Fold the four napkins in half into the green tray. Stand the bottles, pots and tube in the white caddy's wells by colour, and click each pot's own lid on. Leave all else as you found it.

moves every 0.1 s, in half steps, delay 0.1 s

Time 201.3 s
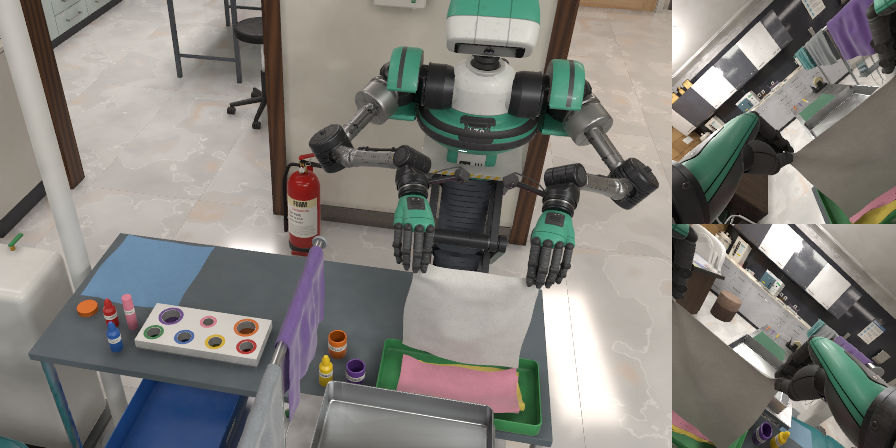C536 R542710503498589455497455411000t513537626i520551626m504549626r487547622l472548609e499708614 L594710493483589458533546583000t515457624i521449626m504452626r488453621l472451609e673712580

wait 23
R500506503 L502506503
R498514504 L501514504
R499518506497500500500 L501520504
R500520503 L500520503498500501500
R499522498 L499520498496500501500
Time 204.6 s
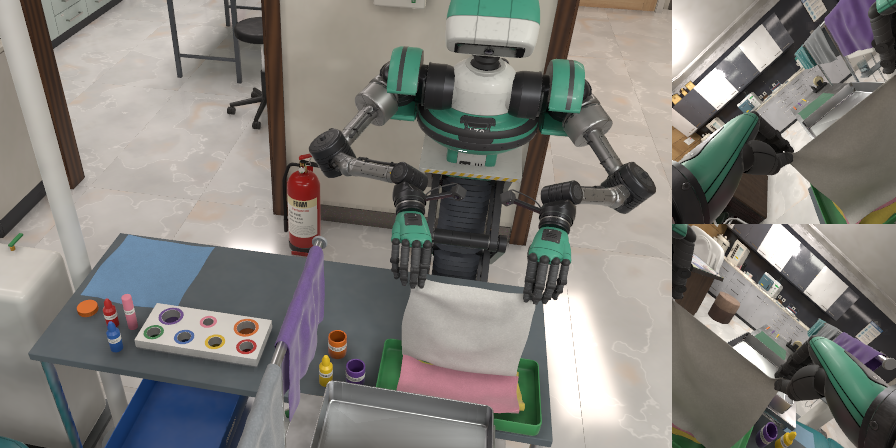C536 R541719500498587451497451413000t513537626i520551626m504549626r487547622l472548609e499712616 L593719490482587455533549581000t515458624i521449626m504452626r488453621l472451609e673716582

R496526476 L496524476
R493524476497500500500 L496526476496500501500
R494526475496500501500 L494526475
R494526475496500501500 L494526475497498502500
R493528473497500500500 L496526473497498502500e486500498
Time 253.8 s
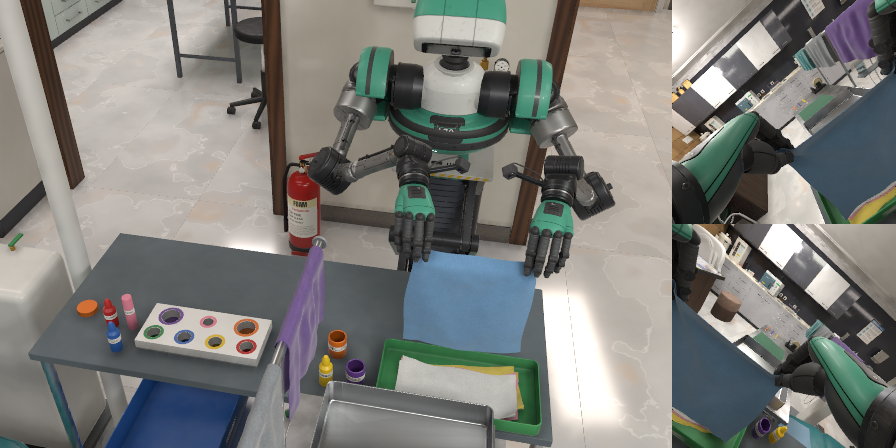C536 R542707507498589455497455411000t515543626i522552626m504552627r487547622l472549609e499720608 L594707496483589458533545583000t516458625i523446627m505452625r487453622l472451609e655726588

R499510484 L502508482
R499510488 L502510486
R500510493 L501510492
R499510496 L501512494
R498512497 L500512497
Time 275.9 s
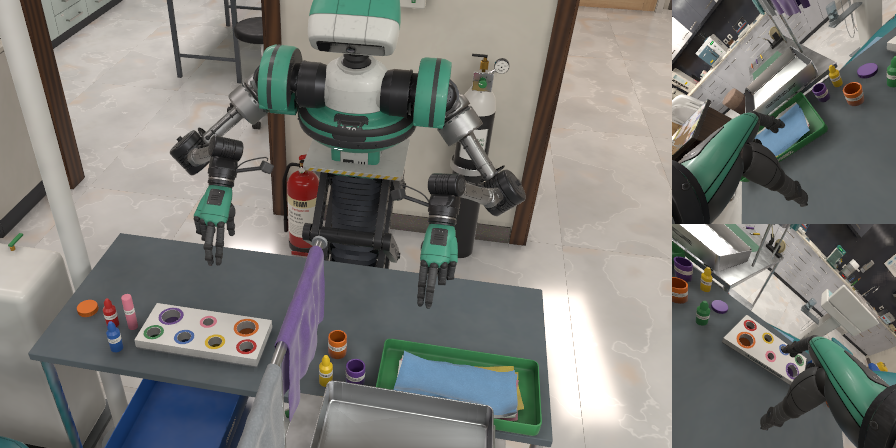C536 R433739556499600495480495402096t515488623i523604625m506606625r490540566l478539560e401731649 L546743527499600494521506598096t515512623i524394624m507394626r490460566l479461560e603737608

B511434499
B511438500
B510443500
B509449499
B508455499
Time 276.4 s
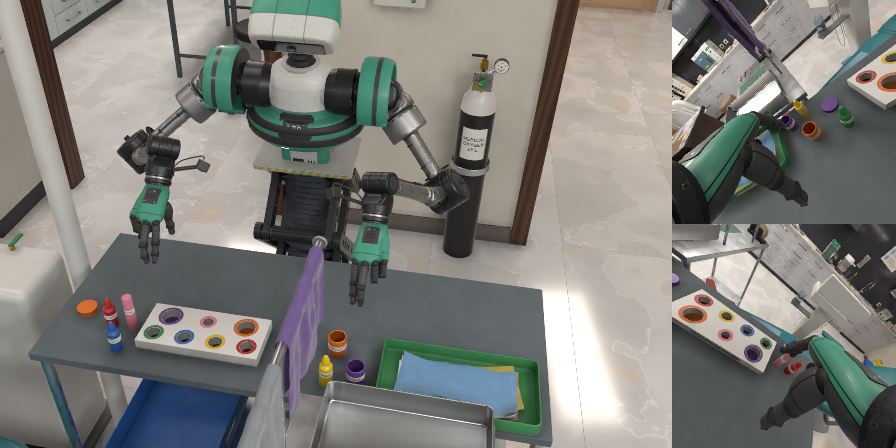C536 R398739558499600495479495402096t515488623i523604625m506606625r490540566l478539560e367731650 L511743528499600494521506598096t515512623i524394624m507394626r490460566l479461560e569737609

B507463500
B505471500
L506500501 B504479500
B502488500
hold
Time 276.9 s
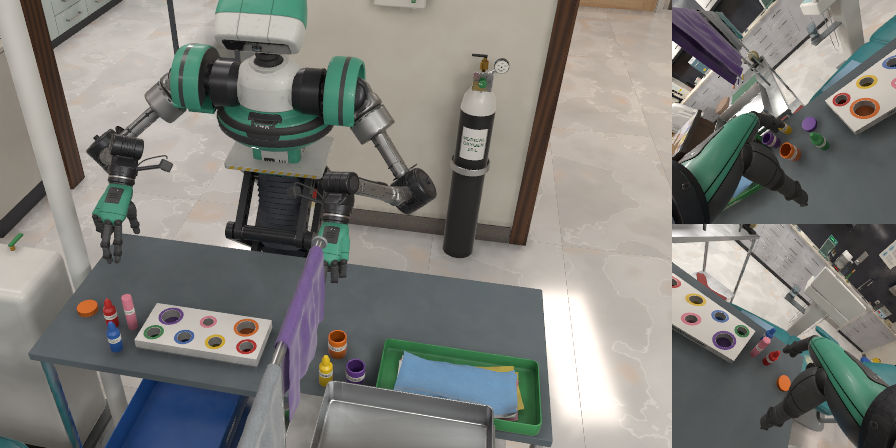C536 R380739559499600495479495402096t515488623i523604625m506606625r490540566l478539560e348731651 L493743529499600494522506597096t515512623i524394624m507394626r490460566l479461560e550737610

hold
hold
hold
hold
hold
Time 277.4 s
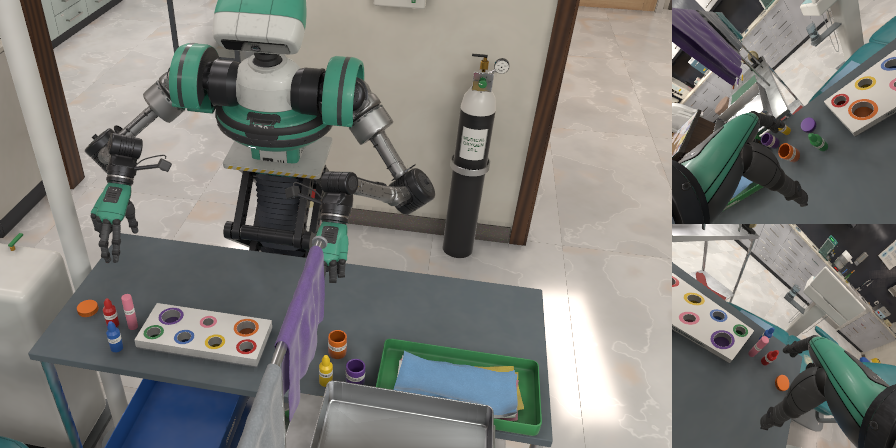C536 R379739559499600495479495402096t515488623i523604625m506606625r490540566l478539560e347731651 L492743529499600494521506597096t515512623i524394624m507394626r490460566l479461560e550737610

hold
hold
hold
hold
hold
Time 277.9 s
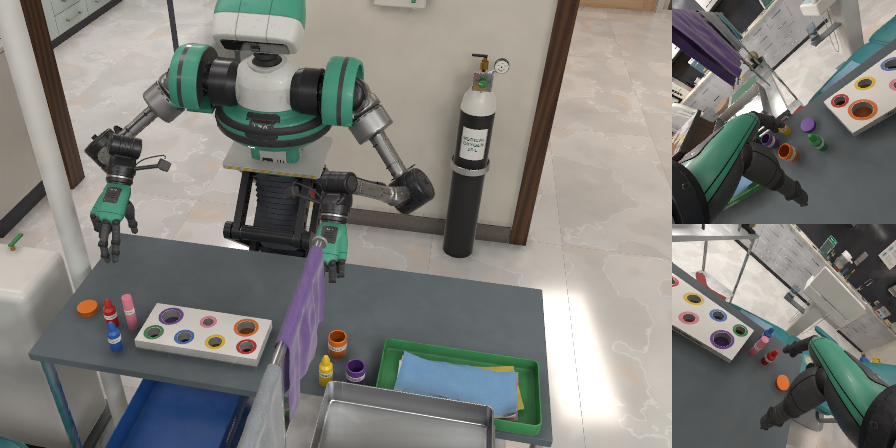C536 R379739559499600495479495402096t515488623i523604625m506606625r490540566l478539560e347731651 L492743529499600494521506597096t515512623i524394624m507394626r490460566l479461560e550737610

Rt500501501i500501500m500499500 L503500493502502499500t500498501i500502501m500502500
Rt500504501i500499500m500497500 L510500486t500496501i500504501
Rt500507502m500499500l500501499 L513500481503504500500i500503501m499500500
R502500499502500499500t500512503i500497501m500497501r500501498l501501498 L514502478503504500500t500492502i500504501m500503500r500500498l500500498
Rt500503500i500497500m500496500r500501500l501500500 L514506475504506499500t500496500i500501499m500504499r499500500l500501500
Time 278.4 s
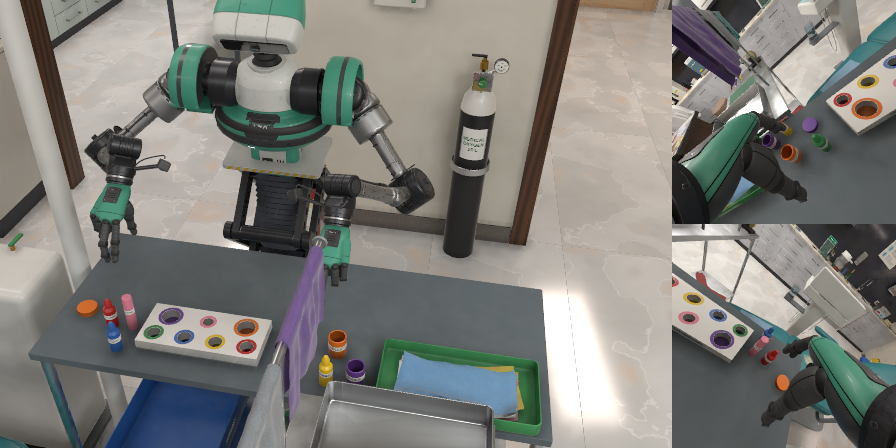C536 R379739559499600495479495402095t515493624i523602625m506604625r490540566l478539559e347731651 L494744526499600496524504597095t515508624i524400626m506395626r490460566l479461560e549736609

R502500499503500500500t500501499i500495500r500500501 L515508472503506498500t499495500i500500499m500506500r500500501
Rt500499499m500497499l500500501 L515510472503504498500i500497498m500505500r500500501l500500501
Rt500503500i501496500m500496500 L515512472503504500500t500496500i500499498m500505500
R502500499502500499500t500501500i501495500m501495500 L513512474503504500500t500496500i500503498m500505500
Rt500503500i500495500m501493500 L514514475t500496500m500505500
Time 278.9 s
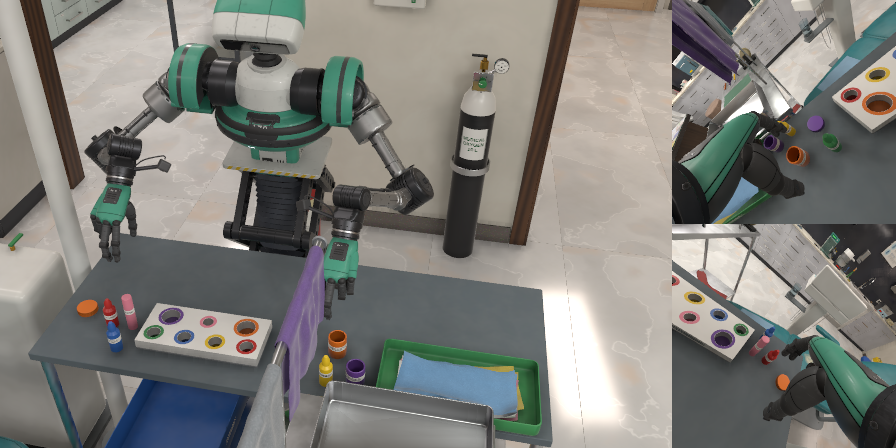C536 R379739558499600496479496402085t515498625i523596625m506599625r490540566l479539560e348731650 L498746520500600499528501596083t515501624i523404627m506403625r490460566l479461560e548734606

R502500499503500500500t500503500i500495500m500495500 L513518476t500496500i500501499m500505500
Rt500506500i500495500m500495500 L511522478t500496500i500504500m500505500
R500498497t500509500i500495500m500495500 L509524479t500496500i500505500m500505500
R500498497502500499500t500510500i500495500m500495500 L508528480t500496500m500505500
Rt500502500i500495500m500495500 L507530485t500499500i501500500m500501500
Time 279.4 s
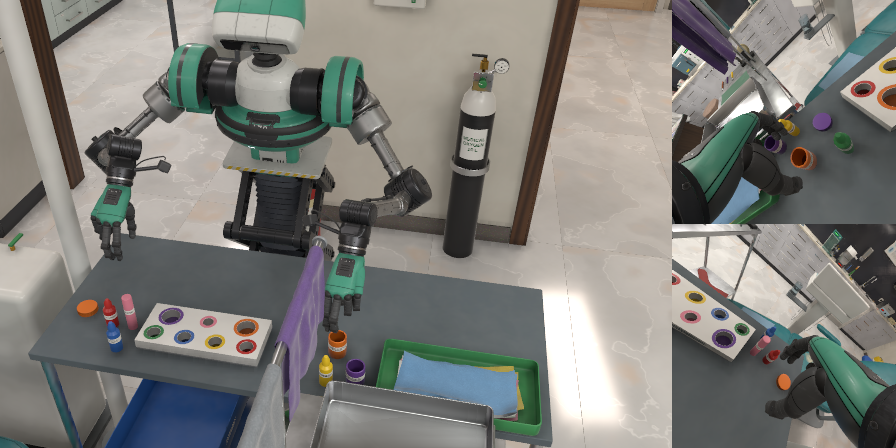C536 R379739558499600498479498402066t515507625i524587625m506589625r490540566l479539560e348731649 L501752513500600500529500596067t515494625i523412625m506412625r490460566l479461560e547734605

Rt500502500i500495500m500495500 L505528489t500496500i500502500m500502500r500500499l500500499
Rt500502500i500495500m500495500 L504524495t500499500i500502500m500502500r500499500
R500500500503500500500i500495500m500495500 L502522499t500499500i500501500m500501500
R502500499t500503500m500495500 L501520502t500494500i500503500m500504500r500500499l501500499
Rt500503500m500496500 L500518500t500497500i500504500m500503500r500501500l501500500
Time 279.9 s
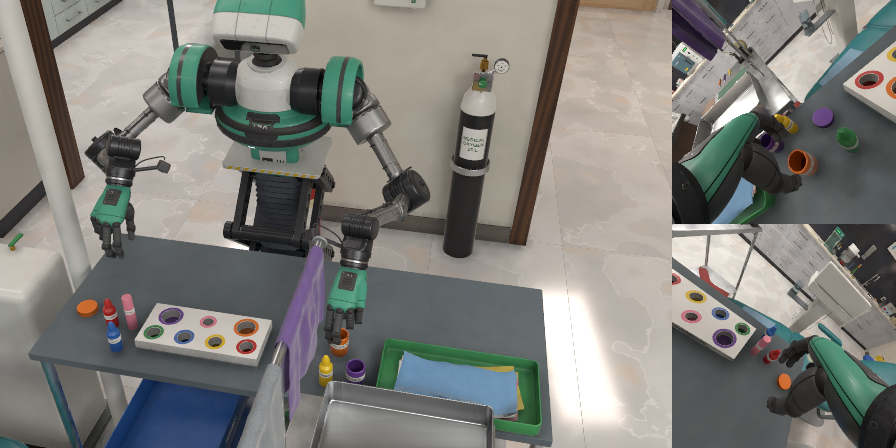C536 R379739558500600500479500402054t515511625i524579625m506581625r490540566l479539560e348731648 L502759511500600500528500596062t515491625i524414625m506415625r490459566l478461559e546735606

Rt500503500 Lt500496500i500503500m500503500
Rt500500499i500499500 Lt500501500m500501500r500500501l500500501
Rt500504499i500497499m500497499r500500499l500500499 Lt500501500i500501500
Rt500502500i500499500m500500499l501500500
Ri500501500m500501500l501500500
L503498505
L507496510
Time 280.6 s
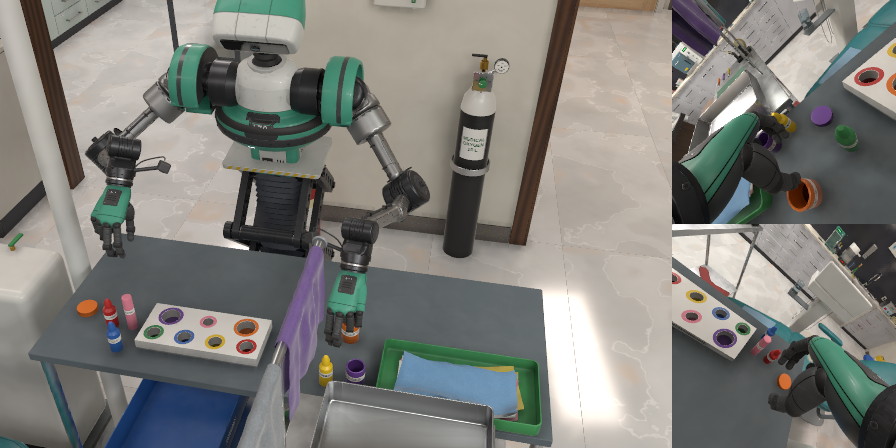C536 R379739558500600500479500402046t515516624i524577625m506577625r490540566l479539559e349731647 L502761511500600500528500596056t515489625i523418625m506418625r490460566l479461560e546736606

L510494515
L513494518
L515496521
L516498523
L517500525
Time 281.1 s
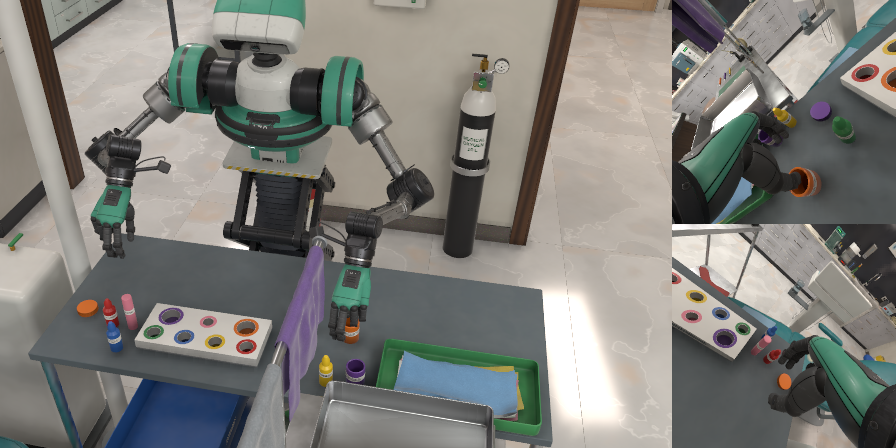C536 R379739558500600500479500402047t515516625i524578625m506578625r490540566l479539559e349731647 L505760515500600500529501596056t515489625i523418625m506418625r490460566l479461560e550736609

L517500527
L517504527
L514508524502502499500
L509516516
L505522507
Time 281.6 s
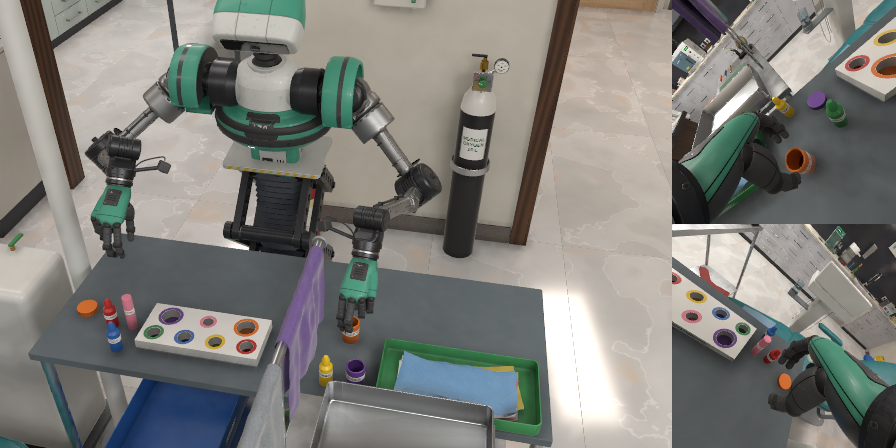C536 R380739558500600500479500402047t515516625i524578625m506578625r490540566l479539559e349731647 L509761521500600500529500596056t515489625i523418625m506418625r490460566l479461560e555736616

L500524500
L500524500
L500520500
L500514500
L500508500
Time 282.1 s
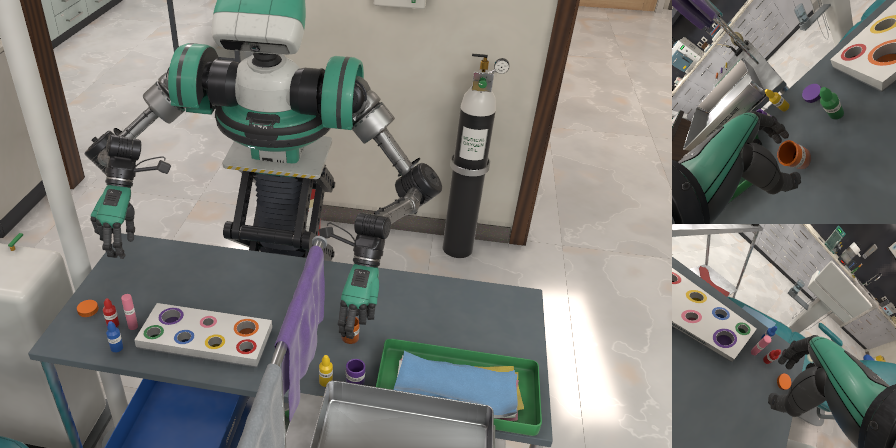C536 R379740558500600500479500402047t515516625i524578625m506578625r490540566l479539559e349731647 L509766522500600500529500596056t515489625i523418625m506418625r490460566l479461560e555738618

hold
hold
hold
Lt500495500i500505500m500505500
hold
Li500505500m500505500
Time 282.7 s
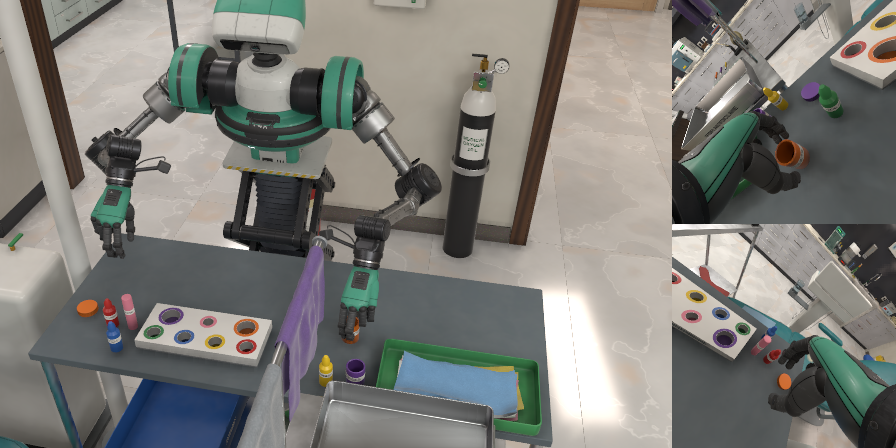C536 R379739558500600500479500402047t515516625i524578625m506578625r490540566l479539559e349731647 L509768522500600500529500596053t515488625i523419625m506419625r490460566l479461560e555738618

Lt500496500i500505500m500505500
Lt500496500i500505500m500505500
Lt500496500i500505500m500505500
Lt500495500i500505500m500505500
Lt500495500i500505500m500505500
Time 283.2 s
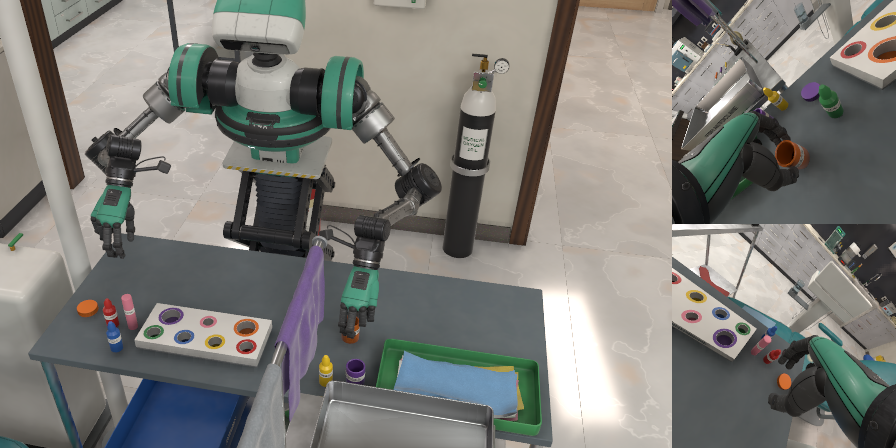C536 R379739558500600500479500402047t515516625i524578625m506578625r490540566l479539559e349731647 L509768522500600500529500596037t515481625i523428626m506429625r490460566l479461560e555738618

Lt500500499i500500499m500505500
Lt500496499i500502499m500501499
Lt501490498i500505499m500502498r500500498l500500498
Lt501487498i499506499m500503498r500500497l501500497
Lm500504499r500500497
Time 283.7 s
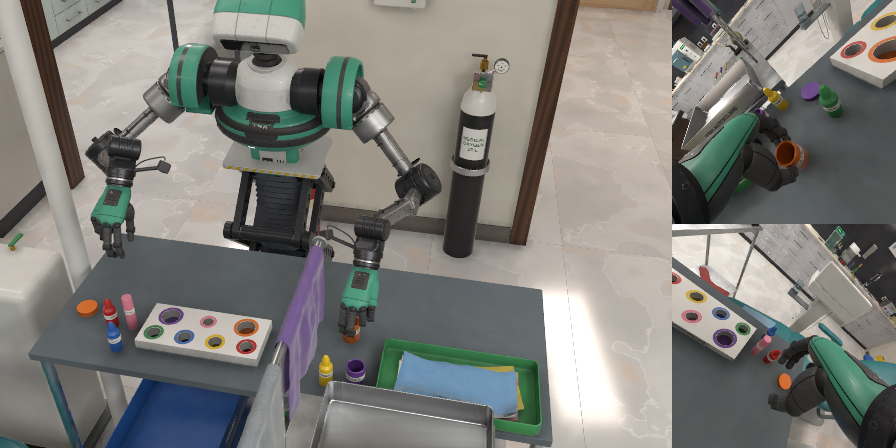C536 R380739558500600500479500402047t515516625i524578625m506578625r490540566l479539559e349731647 L509768522500600500529500596034t515479624i524429625m506431625r490460565l479461559e555738618

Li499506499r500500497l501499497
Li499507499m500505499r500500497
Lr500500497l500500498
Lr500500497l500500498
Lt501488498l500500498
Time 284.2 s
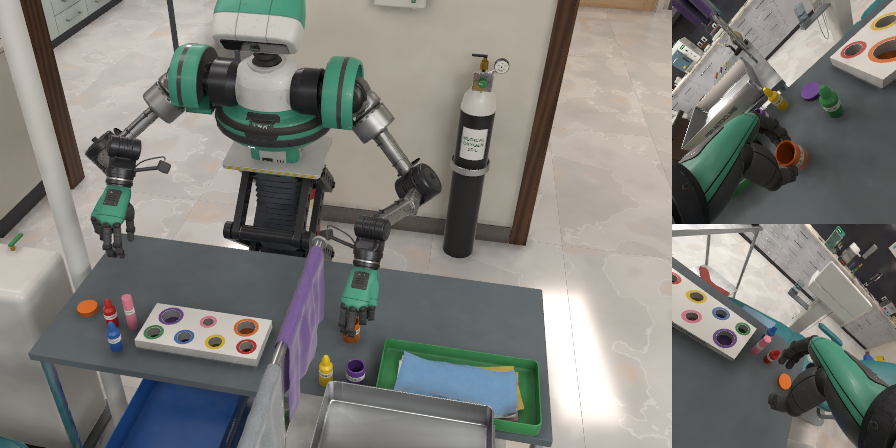C536 R379739558500600500479500402047t515516625i524578625m506578625r490540566l479539559e349731647 L509768522500600500529500596033t515479624i524430625m506431625r490460561l479460555e555738618

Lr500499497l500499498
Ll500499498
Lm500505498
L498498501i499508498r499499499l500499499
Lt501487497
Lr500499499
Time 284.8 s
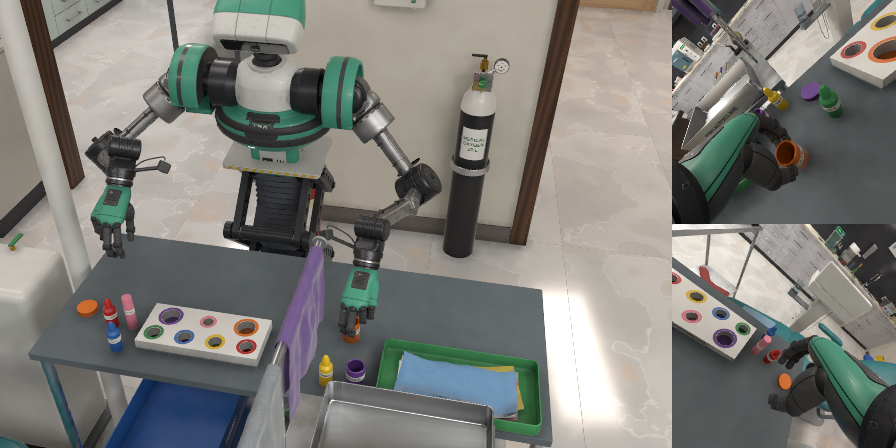C536 R380739558500600500479500402047t515516625i524578625m506578625r490540566l479539559e349731647 L509767522500600500529500596033t515479624i524430625m506432625r490459557l478459551e555738618

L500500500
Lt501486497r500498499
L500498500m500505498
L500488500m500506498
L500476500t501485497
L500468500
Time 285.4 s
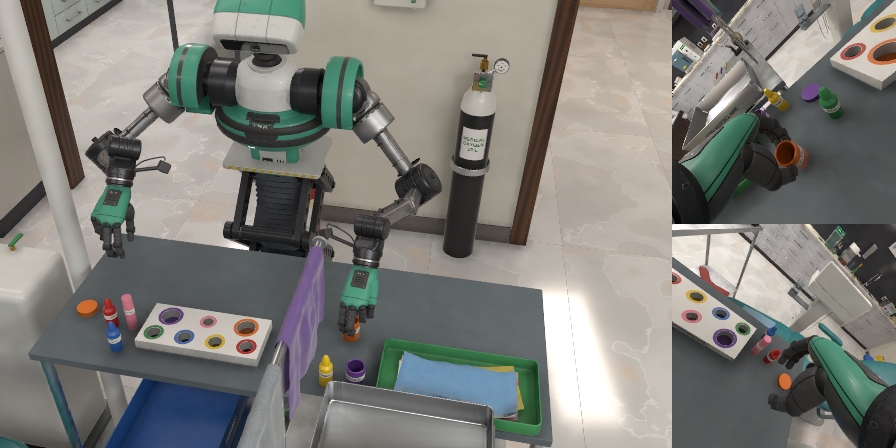C536 R380740558500600500479500402047t515516625i524578625m506578625r490540566l479539559e349731647 L509766522500600500529500596033t515478624i524430625m506432625r490457556l478458551e555738618

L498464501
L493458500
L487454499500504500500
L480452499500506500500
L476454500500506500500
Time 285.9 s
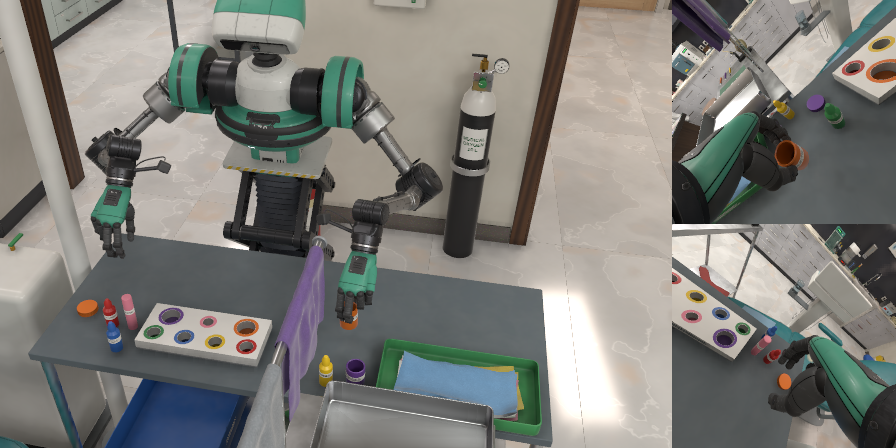C536 R380739558500600500479500402047t515516625i524578625m506578625r490540566l479539559e349731647 L508757522500600500530500595033t515478624i524430625m506432625r490457556l478458551e555736614

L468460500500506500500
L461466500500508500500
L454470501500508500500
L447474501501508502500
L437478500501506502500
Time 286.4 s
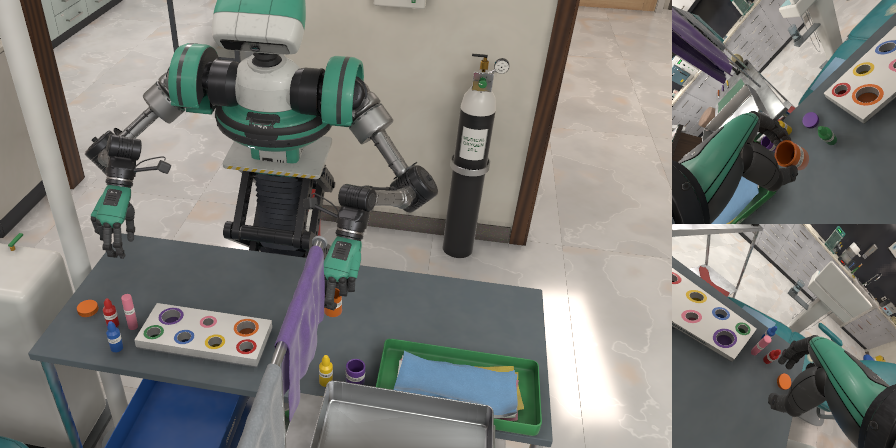C536 R380739558500600500479500402047t515516625i524578625m506578625r490540566l479539559e349731647 L497746522500600500537500593033t515478624i524430625m506432625r490457556l478458551e551734608

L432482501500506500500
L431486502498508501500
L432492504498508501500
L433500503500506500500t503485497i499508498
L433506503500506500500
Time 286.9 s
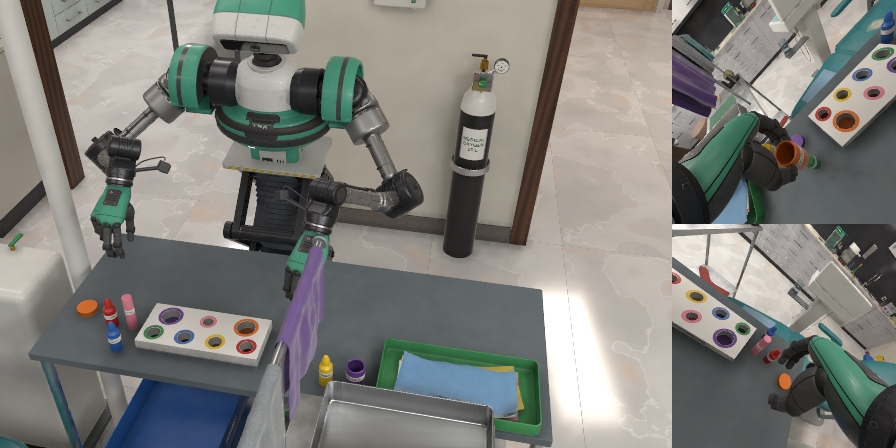C536 R379740558500600500479500402047t515516625i524578625m506578625r490540566l479539559e349731647 L482743522500600500542500591033t515478624i524430625m506432625r490457556l478458551e541734601

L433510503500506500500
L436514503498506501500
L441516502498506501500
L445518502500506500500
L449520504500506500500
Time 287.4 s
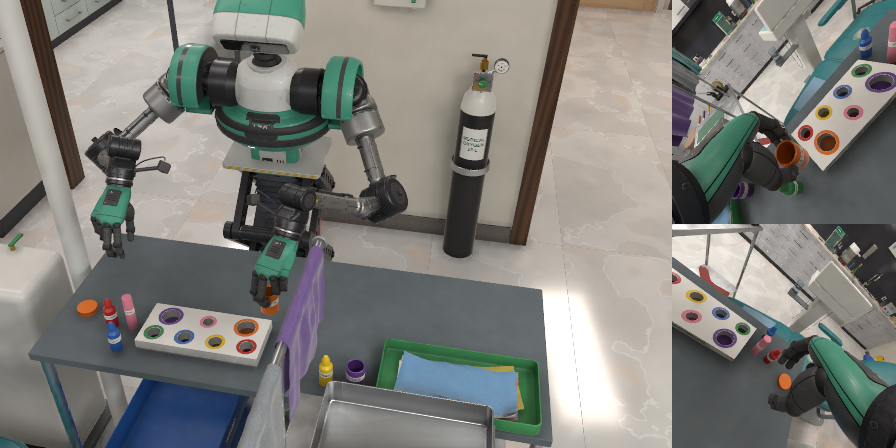C536 R379739558500600500479500402047t515516625i524578625m506578625r490540566l479539559e349731647 L463746523500600500548500588033t516478624i524430625m506432625r490457556l478458551e531735597

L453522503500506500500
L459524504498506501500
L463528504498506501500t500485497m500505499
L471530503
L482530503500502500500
